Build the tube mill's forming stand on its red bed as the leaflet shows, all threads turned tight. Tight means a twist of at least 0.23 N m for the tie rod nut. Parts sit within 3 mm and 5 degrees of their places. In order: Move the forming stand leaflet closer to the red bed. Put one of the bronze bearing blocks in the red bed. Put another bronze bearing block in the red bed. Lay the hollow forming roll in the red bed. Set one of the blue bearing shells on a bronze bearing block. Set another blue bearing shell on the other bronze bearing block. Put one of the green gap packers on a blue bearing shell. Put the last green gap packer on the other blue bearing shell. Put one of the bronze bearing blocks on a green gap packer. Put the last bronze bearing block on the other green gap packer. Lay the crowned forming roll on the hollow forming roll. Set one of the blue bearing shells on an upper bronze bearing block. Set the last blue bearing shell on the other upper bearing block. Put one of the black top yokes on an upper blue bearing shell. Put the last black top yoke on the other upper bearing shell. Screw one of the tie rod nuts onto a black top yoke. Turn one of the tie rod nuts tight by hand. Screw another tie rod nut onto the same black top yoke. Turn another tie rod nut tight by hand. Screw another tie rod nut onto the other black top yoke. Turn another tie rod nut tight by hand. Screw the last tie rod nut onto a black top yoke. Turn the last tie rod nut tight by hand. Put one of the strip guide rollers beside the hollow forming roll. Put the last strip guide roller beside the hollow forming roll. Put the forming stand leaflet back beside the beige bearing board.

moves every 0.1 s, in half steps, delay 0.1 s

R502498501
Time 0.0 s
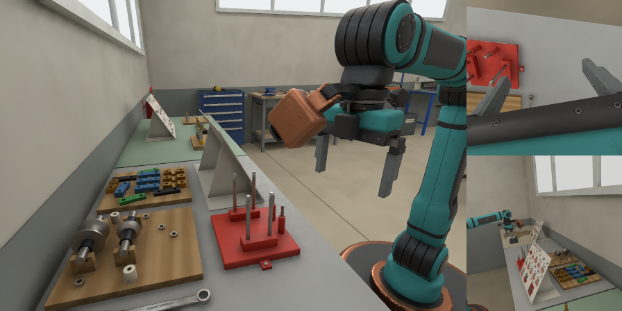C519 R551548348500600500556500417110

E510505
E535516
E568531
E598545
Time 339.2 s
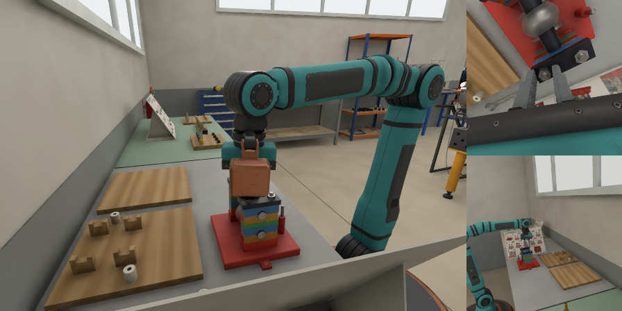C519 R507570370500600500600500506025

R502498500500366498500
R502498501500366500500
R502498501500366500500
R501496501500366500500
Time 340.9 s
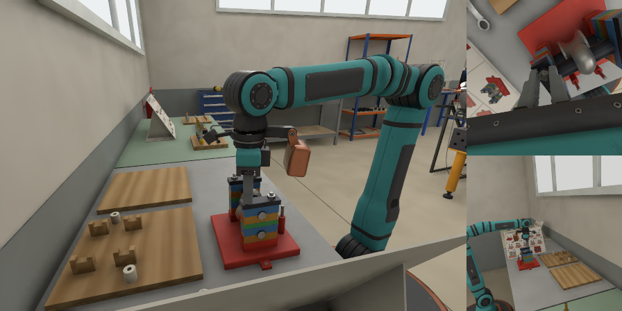C519 R507570370500600500508500600016

R502498502500626500500
R503498501500634500500
R501498502500634500500
R501498501499634501500
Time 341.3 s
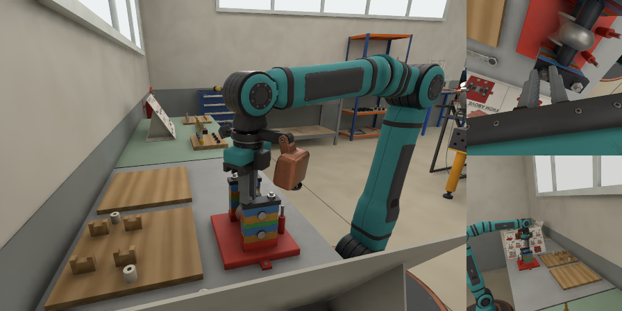C519 R508570370500600500571500571016

R502498501499634502500
R502498501499634502500
R500498500500634502500
R500498500500634502500
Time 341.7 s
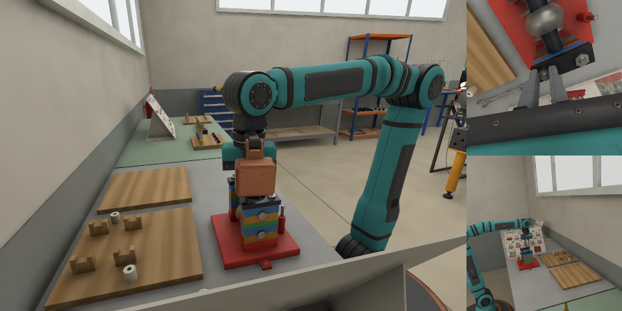C519 R508570370501600500600499495016

R500498500501634502500
R500498500501634502500
R500498500501634502500
R499498502502634501500
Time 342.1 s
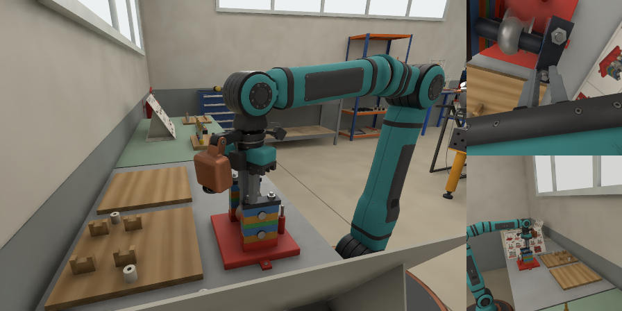C519 R508570370501600500564499423016

R499498502501634503500
R499498502501634502500
R500498502502634502500
R498498502502634502500
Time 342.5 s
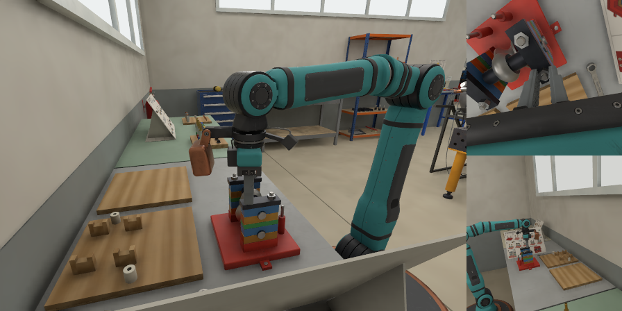C519 R508570370501600500486500401016

R499498503503626501500
R499498503501612502500
R500498503501594501500
R500498503502580501500
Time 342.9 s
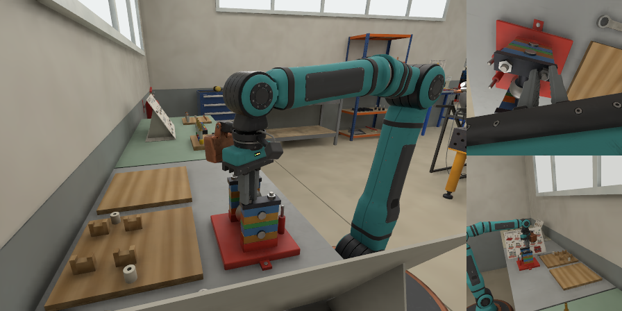C519 R508570369500600500421500439016

R501498503502568501500
R499498502500558500500
R499498502500546500500
R500498502500536500500
